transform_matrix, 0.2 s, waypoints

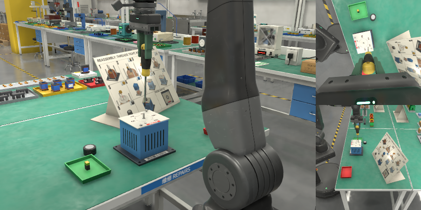R 370 -342 316, 1 0 -100, 75 -67 1, 31. Base. Camera 86 553 469, 25 -91 -32, -96 -26 1
matrix: 0.666 0.746 0.005 0.370 0.746 -0.666 -0.003 -0.342 0.001 0.006 -1.000 0.316; gripper: 0.031
base: 0.000 0.000 0.000

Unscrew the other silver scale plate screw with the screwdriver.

matrix: 0.935 0.354 0.002 0.369 0.354 -0.935 -0.005 -0.332 0.001 0.005 -1.000 0.317; gripper: 0.021
